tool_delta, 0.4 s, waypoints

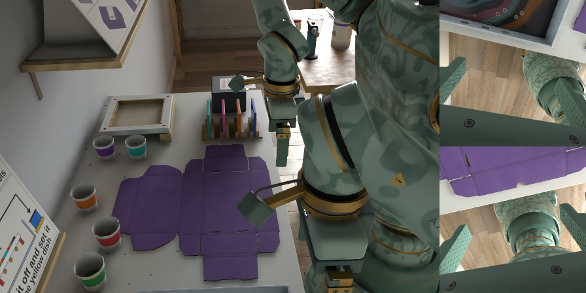R 102 474 639, 0 100 0, -2 0 100, 110. L 104 407 282, 0 100 -1, -2 1 100, 110. Base. Camera 1456, -2 60 80, 100 4 0

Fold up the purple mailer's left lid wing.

R557528529503500500466 L541545534498500500460 B500500500
